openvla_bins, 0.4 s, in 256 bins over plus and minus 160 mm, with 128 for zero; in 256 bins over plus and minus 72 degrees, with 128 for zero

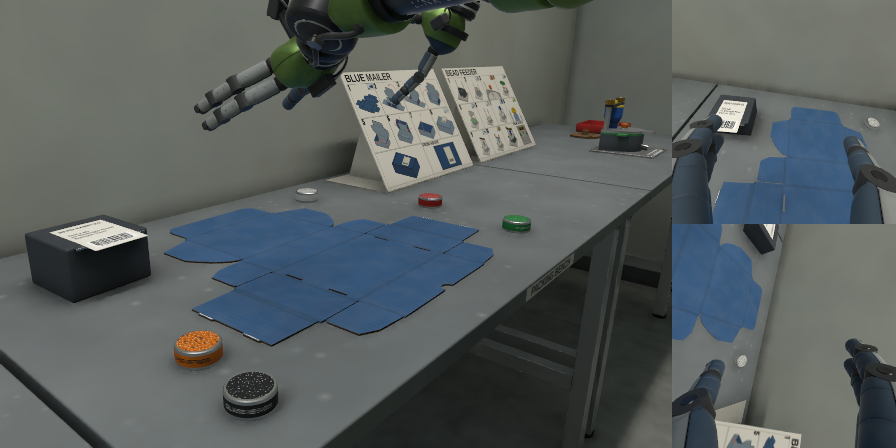R 79 -290 977, -88 40 26, -46 -86 -20, 126, tips 0 -75 146, 12 74 147, -12 74 147. L -109 -154 731, -67 34 66, 61 -26 75, 126, tips 0 75 145, 12 -74 147, -12 -74 147. Base. Camera 317, 1 -95 -30

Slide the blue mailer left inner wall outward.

128 129 132 128 128 128 255 128 128 128 128 128 128 128 128 128 128 129 131 128 128 128 255 128 128 128 128 128 128 128 128 128 127 130 128
